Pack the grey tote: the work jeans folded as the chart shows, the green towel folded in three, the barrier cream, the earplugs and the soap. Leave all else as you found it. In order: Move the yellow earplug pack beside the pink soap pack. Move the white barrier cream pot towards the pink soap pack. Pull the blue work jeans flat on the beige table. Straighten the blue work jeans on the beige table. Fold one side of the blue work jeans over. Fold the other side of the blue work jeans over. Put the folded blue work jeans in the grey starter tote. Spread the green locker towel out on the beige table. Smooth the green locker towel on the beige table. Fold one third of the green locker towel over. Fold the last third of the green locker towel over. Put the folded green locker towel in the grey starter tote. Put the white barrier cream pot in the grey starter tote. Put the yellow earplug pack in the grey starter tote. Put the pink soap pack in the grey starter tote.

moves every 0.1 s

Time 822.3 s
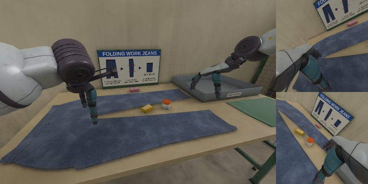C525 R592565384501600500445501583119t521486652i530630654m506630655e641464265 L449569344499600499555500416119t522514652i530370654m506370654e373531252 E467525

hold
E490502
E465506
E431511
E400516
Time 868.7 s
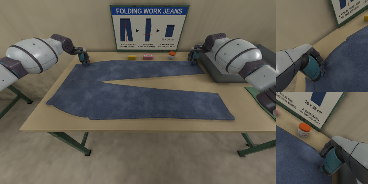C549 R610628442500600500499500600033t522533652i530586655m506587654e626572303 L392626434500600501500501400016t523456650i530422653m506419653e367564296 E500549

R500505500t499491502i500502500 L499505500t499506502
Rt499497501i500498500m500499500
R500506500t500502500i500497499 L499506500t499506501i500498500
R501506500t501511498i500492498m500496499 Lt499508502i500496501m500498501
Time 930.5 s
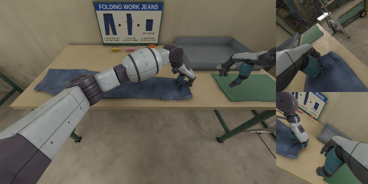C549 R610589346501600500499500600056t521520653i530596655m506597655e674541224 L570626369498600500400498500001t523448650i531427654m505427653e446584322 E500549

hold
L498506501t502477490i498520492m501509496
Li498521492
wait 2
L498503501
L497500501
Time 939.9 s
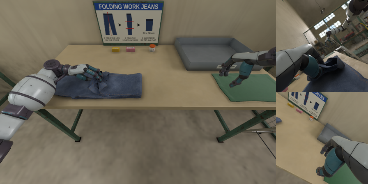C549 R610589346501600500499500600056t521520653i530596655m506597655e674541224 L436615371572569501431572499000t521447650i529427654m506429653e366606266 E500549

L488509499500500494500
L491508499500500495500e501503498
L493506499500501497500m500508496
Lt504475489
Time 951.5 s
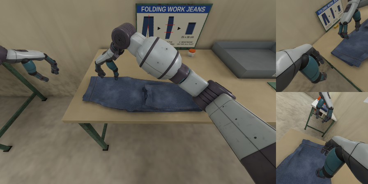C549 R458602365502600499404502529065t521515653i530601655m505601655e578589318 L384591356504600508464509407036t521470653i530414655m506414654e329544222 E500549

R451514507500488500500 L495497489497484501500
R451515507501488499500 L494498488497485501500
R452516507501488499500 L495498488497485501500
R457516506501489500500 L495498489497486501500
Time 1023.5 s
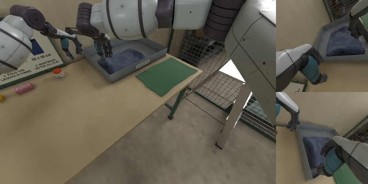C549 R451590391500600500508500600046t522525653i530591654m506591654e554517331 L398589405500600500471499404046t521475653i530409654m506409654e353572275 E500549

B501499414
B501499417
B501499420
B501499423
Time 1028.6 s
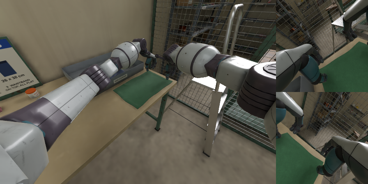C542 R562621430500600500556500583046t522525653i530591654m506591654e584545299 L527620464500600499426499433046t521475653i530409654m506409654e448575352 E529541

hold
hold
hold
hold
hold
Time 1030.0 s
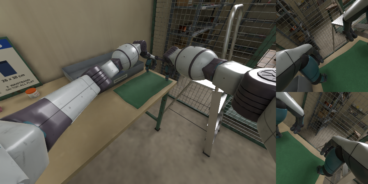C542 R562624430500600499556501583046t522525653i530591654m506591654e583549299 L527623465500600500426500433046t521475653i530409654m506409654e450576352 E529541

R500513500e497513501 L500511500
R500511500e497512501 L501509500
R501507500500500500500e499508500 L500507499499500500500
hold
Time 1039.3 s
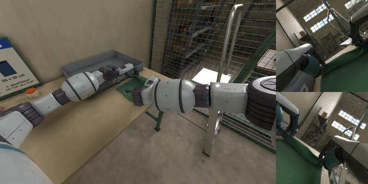C541 R529623397534579551544438565000t524554651i531573655m506568653e590552296 L493620433545579542441561448000t525446651i532426655m506432653e375600315 E529541

R500500500499500500500 L501500501496496503500
R500500499499499501500 L501499500495495503500
R500500499499499501500 L501500499495494504500
R500500499499499501500 L500499499495494504500
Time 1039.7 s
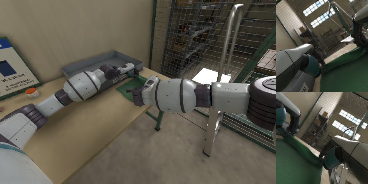C542 R529623397533580551544440567000t524554651i531573655m506568653e590552296 L493620432539583540442555440000t525446651i532427655m506432653e378603315 E529541

R499500499 L500501499495494505500
R499501499498499501500 L500501499495494505500
R498504498497499501500 L500505497496494504500
R497507497497499501500 L498508497496495503500t501475488
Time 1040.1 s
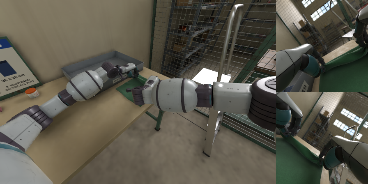C542 R528624396531581549544442569000t524554651i531573655m506568653e591552295 L493621431530588536444547432000t524446651i532427655m506432653e381606315 E529541

R496508496498499501500e500501500 L498510497497496503500
R497506497499499501500 L498508498498497502500
R499503499 L499505498
hold
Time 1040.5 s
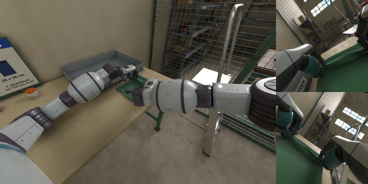C542 R527626395530583548544444570000t524554651i531573655m506568653e591553295 L492624430527590535446544428000t524446651i532427655m506432653e382608314 E529541

hold
hold
Le496492503
Le489479507
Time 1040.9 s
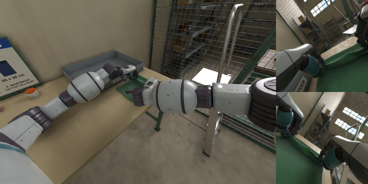C542 R527626395530583547544444570000t524554651i531573655m506568653e591553295 L492624430526590535446544428000t524446651i532427655m506432653e382607315 E529541

L500499500e485471510
Le485469511
Le487470510
R500500500 L500500500e489471509
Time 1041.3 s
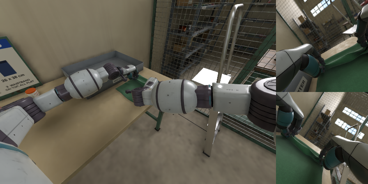C542 R527626395530583547544444570000t524554651i531573655m506568653e591553295 L492624430526590535446544428000t524446651i532427655m506432653e376595319 E529541

Le491472509
Le492473509
Le493474508
L500500500e495475508
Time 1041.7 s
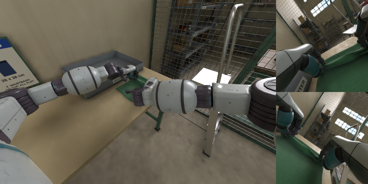C542 R527626395530583547544444570000t524554651i531573655m506568653e591553295 L492624430526590535446544428000t524446651i532427655m506432653e373584322 E529541

Le496477507
L500500499e497478507
Le498478507
Le498480506
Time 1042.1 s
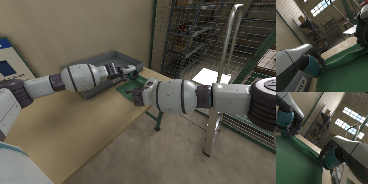C542 R527626395530583547544444570000t524554651i531573655m506568653e591553295 L492624430526590535447544428000t524446651i532427655m506432653e371575325 E529541

Le499480506
Le500482506
Le500483505
hold
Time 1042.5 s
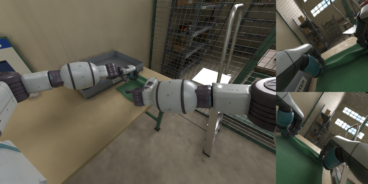C542 R527626395530583547544444570000t524554651i531573655m506568653e591553295 L492624430526590535447544428000t524446651i532427655m506432653e371568327 E529541

L500500500499500500500
hold
hold
R501500501 L501499501
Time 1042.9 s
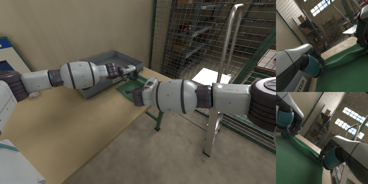C542 R527626395530583547544444570000t524554651i531573655m506568653e591553295 L492624430526590535447543427000t524446651i532427655m506432653e371567327 E529541

R501499501t501519491i498480492m500494497 L502498502t500481492i497520492m501507497
R501498502t499504498i498490496m500500499 Lt498496498i497510496m500500499
R501498502t498493502i499497499m500503501 L502499502t497507502i498503499m500497501
R501499502t498487503i499503500m500507502 L501499502t497514502i498498499m500493501
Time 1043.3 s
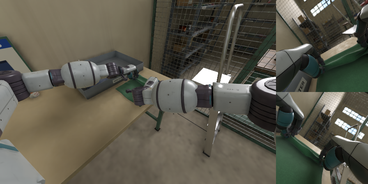C542 R528626396530583547544444570000t523551651i530572655m506570653e591553295 L492624431526590535446543428000t523448651i530427655m506430654e371567328 E529541

R501499502i500501500m500504501 L501499502t498511502i499501499m500496501
R501499502t499490501i500505500m500505500 L501499502t499511501i499496500m500495500
R501498502t500498500i500501500m500501500 L502499502t500503500i500498500m500498500
R501498501t500497500i500504500m500503500 L502499502t501503500i500495500m500496500
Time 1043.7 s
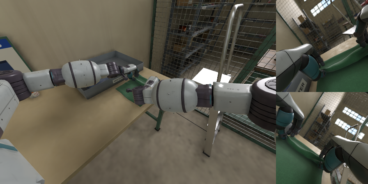C542 R528625397530583547544444570016t521539653i530576655m506576654e591552295 L493623432526590534447543427017t521461653i529425654m506424654e372567328 E529541

R501498501t500495500i500506500m500506500 L501499502t501505500i501493500m500493500
R501500501i500506500m500506500 Lm500494500
hold
Lt500501500
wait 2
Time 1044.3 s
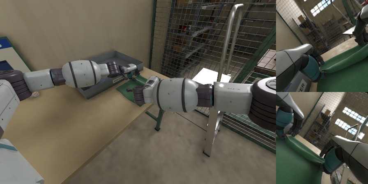C542 R528625397530583548544444570027t521534653i530582655m506582654e592552295 L493623432526590534447543427028t521466653i530418654m506418654e372567329 E529541

hold
hold
R500500499
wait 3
R501500501498500502500 L500500500499501501500
R501500500495500504500t500499500i500501500m500501500 L501501500498502503500
R501500500492500505500e503495499 L500501500496502504500
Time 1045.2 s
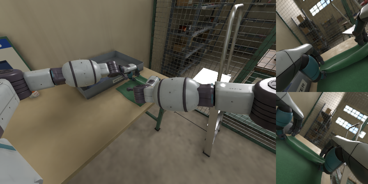C542 R529625397528585545545447572027t521534653i530582655m506582654e593552294 L493623432525591533445542428028t521466653i530418654m506418654e373566329 E529541

R500501499490500506500 L500502498494502505500
R499501499488501507500 L498500497493502505500
R498501497487501508500 L496501496493503506500t500501500i500499500m500499500
R496500496487501509500e504497498 L495501495493503506500
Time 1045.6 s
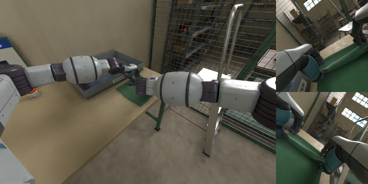C542 R528626395520593530550464579029t521534653i530583655m506583654e594551294 L492624431519595524440531426028t521466653i530418654m506418654e375562332 E529541

R495500495488500509500t501499500i500501500m500501500e504497498 L494501494493503506500t500502500i500499500m500499500
R493500493489500508500e501498500 L493501492493503507500m500499500
R491501490490500506500t500499500 L490501490492504507500i500498500m500498500
R487501487491500506500t500498500i500501500m500501500 L486501487492504507500t500501500
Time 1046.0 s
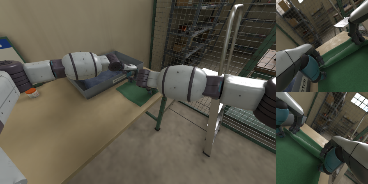C542 R524626392509599514553483583031t521533653i530584655m506584655e595551293 L489625427511598513434517427031t521468653i530416654m506416654e375558333 E529541

R483501484492500505500m500501500 L483499485493504507500t500502500
R482500483493500505500t500498500i500502500m500502500 L482500483494503506500i500499500m500499500e491489495
R482498483494500504500i500501500m500501500e497499502 L483499483494503505500t500502500i500499500m500499500e492490495
R484494485495500503500t500497500i500503500m500503500e497495502 L484494485496502504500t500503500i500497500m500497500
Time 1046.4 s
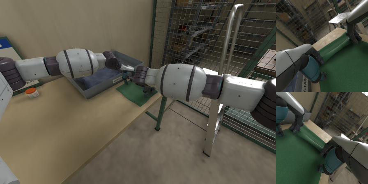C542 R517626384502600504554495584034t521531653i530585655m506585655e595552293 L481625420503600504429505429035t521470653i530415654m506414654e371555330 E529541

R485489486t500499500i500501500m500501500 L486489486497502502500t500502500i499498500m500498500
R485485487498500501500t500496500i500504500m500504500 L486484486498502501500t500503500i499497500m500497500
R484484486t500499500i500501500m500501500 L485483486
R485487486498500501500t500496500i500504500m500504500 L486486486499501501500t500504500i500497500m500497500
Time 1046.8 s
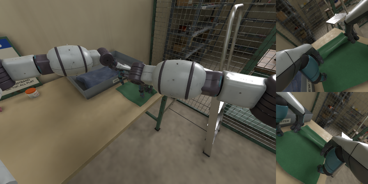C542 R512622379501600502554498584039t521528653i530588655m506588655e593549294 L476620414501600502428502431040t521472653i529412654m506412654e366552326 E529541

R485491485e495495503 L485492486499501502500
R485496485e493496504 L484496485499501501500m500498500
R483499485e494499503 L484499484
R485500485e494501503 L484500484
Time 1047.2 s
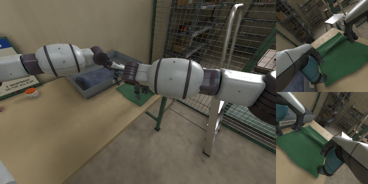C542 R504618372500600500554500584045t521525653i530591655m506591655e591548295 L469616407500600501427501432046t521475653i530409654m506409655e359549320 E529541

R486500486e494500503 L487500486
R490501489 L490500490
R493500493 L493500493
R496500497
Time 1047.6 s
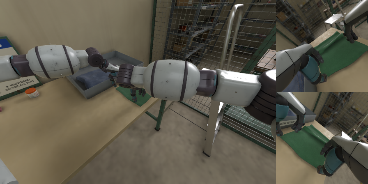C541 R500618367500600500554500584045t521525653i530591655m506591655e590548296 L464616402500600501427501432046t521475653i530409654m506409655e355548316 E529541

L499500499
R500501500
hold
hold
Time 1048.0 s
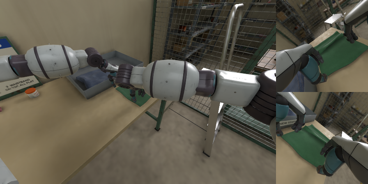C542 R499618367500600500554500584045t521525653i530591655m506591655e589548296 L464616402500600501427501432046t521475653i530409654m506409655e355548315 E529541

hold
R504494503 L503495503
R507487507 L507488507
R512480511 L512481511
R515477513e507485497 L515478513
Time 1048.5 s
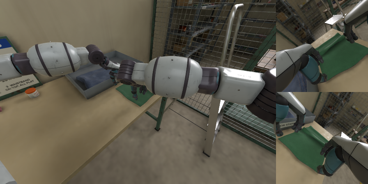C542 R502614369500600500554500584045t521525653i530591655m506591655e591546296 L467612405500600501427501432046t521475653i530409654m506409655e357548318 E529541

R518476516e507484497 L518476516499500500500
R519477518e508486496 L520477518
R520482520e508490496 L521482520
R521486521e507492496 L521486521
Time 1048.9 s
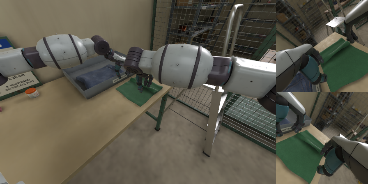C541 R509605376500600500554500584045t521525653i530591655m506591655e594540294 L473604411500600500427500432046t521475653i530409654m506409655e365548325 E529541

R521493522e504496498 L522492521
R521495523e504498498 L523496521
R522500524e504501498 L524501521
R523499525e502500499 L524500523
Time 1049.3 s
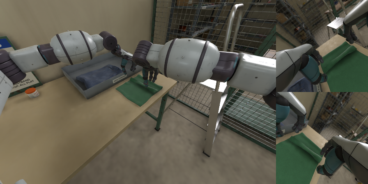C541 R517603385500600499554500584045t521525653i530591655m506591655e596539293 L483601419500600499427499432046t521475653i530409654m506409655e375549334 E529541

R521500523e503500498 L523500522
R518500520 L521500519
R514500516 L516500514
R510499512 L511499510e512498507
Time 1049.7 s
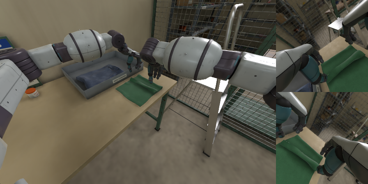C542 R526603395500600499554501584045t521525653i530591655m506591655e596540293 L492601429500600499427499432046t521475653i530409654m506409655e385551340 E529541

R505500506 L505500505
hold
hold
hold
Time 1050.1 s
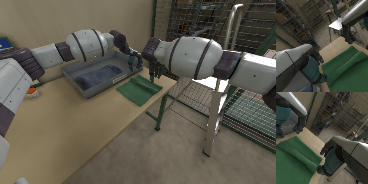C542 R527603397500600500554500584045t521525653i530591655m506591655e596540293 L494601430500600500427500432046t521475653i530409654m506409655e386550341 E529541

R500502503t500501500i500499500m500499500 L502502500t500498500i500501500m500502500
R501504506499500500500t500503500i500498500m500498500 L504504501499500501500t501494500i500503500
R502507510499499501500t500502500i500499500m500499500 L507507502t500498500i500501500
R503509512499499501500t501508499i500496499m500498499 L509509503499501501500t500497500i500503500m500504500
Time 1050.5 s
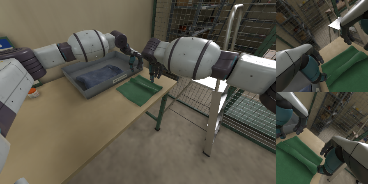C541 R528604399499600499553501585042t521527653i530590655m506590655e595541294 L495602431499600499427499432040t521472653i530411654m506410654e388551342 E529541

R503512513499499501500t500501500i500498500m500498500 L510512503499502501500t500496500i500504500m500505500
R502512513499498501500t500504500i500495500m500495500 L509512503499502501500m500505500
R502512512499498501500t500503500 L508513502499501502500t500496500i500504500m500505500
R503513511499499501500t500505500i500495500m500494500e494505503 L508513502499501502500t500496500i500504500m500505500
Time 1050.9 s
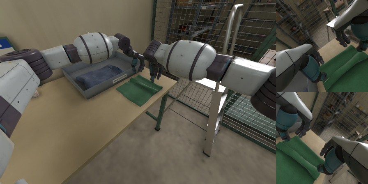C542 R528609404498600497552503586035t521531653i530586655m506586654e592545295 L499607431498600497425497434033t522468653i529415654m506416655e393553344 E529541

R503514510499499501500i500495500m500495500 L507513502499502501500i500504500m500505500
R502514508499498501500t500504500i500494500m500494500 L506514501499502501500t500495500i500505500m500505500
R501514506499498501500t500507500m500495500 L504514501i500504500m500505500
R501514505499499501500t500505500i500495500m500495500 L503514501500501502500t500495500i500505500m500505500
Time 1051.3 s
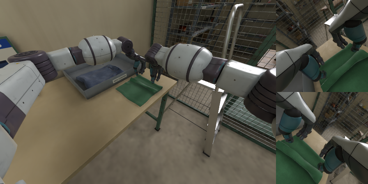C542 R529615407497600494549506587021t522537653i530579655m506579654e589547296 L501613432496600496424494435021t522463653i529421654m506423655e396555345 E529541

R501514503499499500500i500495500m500495500 L502514501t500496500i500505500m500505500e505501502
R500515502499499500500t500504500i500495500m500495500 L501515500499501501500t500496500i500505500m500505500
R500516500i500495500m500495500 L500515500t500496500i500505500m500503500
R500516500t500504500m500497500 L500516500i500502500m500501500
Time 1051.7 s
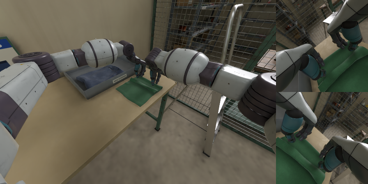C542 R529622408496600493548508587010t522542653i530573655m506573655e588551297 L502619432494600495423492436010t522458653i529427655m506428655e398556346 E529541

R501514500t500505499i500496499m500498499 L500515501t500493498i500505499m500503499
R500513500t499500500i500499500m500499500e500504499 L500513500t499499500i500501500m500500499
R500510500t499500500 L500510500t500499500i500501500m500501500
R500507500 L500507500t500495499i500503499m500501500
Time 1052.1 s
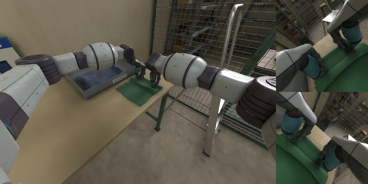C542 R529627408496600493549508587005t522545653i530570654m506571654e588554297 L502624432494600495423492436004t522455653i529430654m506430654e398559346 E529541

R500504500 Lt500500501i500499500m500499500
Rm500501500 Lm500499500
L500500500
Lt500501500
Ri500501500
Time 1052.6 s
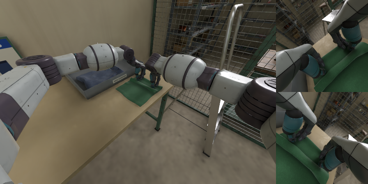C542 R530628408496600493549508587006t521544653i530571655m506571654e588554297 L502626433494600495423492436006t521455653i529429654m506429654e398559346 E529541

hold
L500501500
R500501500 L500502500
hold
R500502500 L500502500
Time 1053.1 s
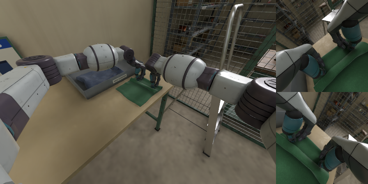C542 R530628408496600493549508587006t521544653i530571655m506571654e588554297 L502626433494600495423492436006t521455653i529429654m506429654e399559346 E529541

L500502500
L500503500
hold
L499502500i501500500
hold
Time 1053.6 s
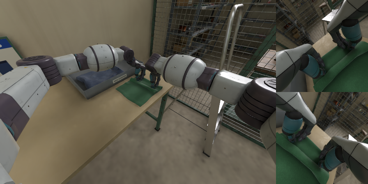C541 R530628408496600493549508587006t521545653i530571655m506571654e588554297 L502627433494600495423492436006t521455653i530429654m506429654e399560346 E529541

L500502500i501500501
Lt500501500
Lm500499501
R500502500t500498500i500502500m499502500 Lt500502500i500498500m500498501
R499502499502499500500t500497500i500504500m499503500 L499502499501501499500t500503500i500496500m500497501
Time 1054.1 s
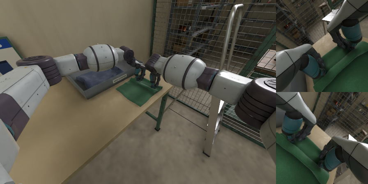C541 R529628408496600493548508587007t521544653i530572654m506572654e588555297 L502627433494600495423493436006t521456653i530429655m506429654e399560346 E529541

R498501498503499499500t500498500i500503500 L497502498502501498500i499497500
R499501497t500495501i500506501m500506501 L497502497501501498500t500505500i499494500m500494500
R499501497501500499500 L497502498t500504500i500496500m500496500
R499502498t501493500i500507500m500507500 L498502499500500499500t500507500i500493500m500493500
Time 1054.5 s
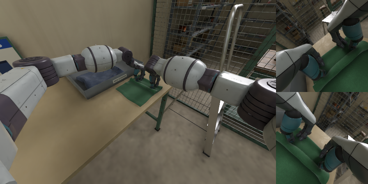C541 R529628407498600496548504588016t521540653i530577655m505577654e589555296 L501627432496600497422495437015t521460653i530424654m506424654e396560345 E529541

R499502498t501496500i500503500m500504501 L498502499t500505500i500495500m500495501
R499502498501500500500t500493500i500506500m501507501 L498503498501500499500t500508500i500492500m500492501
R499501498t500494500 L498502498
R499502498t500490500i500508500m501509500 L498502498t500508500i500492500m500491500
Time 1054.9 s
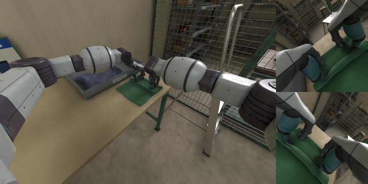C541 R528628406498600498548503588027t522535653i530582655m506582655e590555296 L500627431497600498422497437028t521467653i530418654m506418654e394560344 E529541

R499502499t500493500i500505500m500506500 L498502499t500507500i500493500m500492500
R499502499t500491500i500507500m500508500 L498503499t500507500i500492500m500492500
R499501498t500492500i500506500m500507501 L498502499500500499500t501507501i500492501m500491501
R499501498t500492500i500507500m500508501 L498502499
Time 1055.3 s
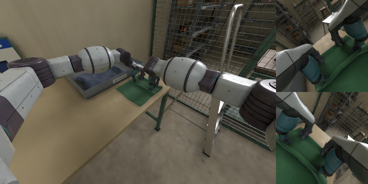C541 R528628405498600498548503588043t522526653i530589654m506589654e590555296 L499627430498600499422498437043t522474653i530410654m506410654e393560343 E529541

R499502498500500499500t500493500i500507500m499508501 L498502499i500494501m500494501
R499502498t500494500m499507500 L498502499t500501500i500497500m500498501
R499501498t500494500i499506500m499507500 L498503499t500501500i500499500
R499502499 L498503498
